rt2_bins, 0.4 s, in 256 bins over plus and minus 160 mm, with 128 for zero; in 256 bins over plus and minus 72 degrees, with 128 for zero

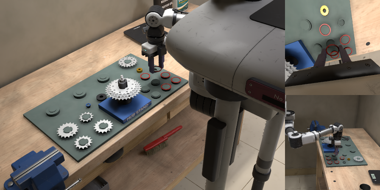R 637 -196 86, 1 1 -100, -9 -100 -1, 41. Base. Camera -149 628 840, 57 -54 -62, -71 -70 -6

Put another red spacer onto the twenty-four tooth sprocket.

0 128 139 191 128 128 128 203 128 128 128
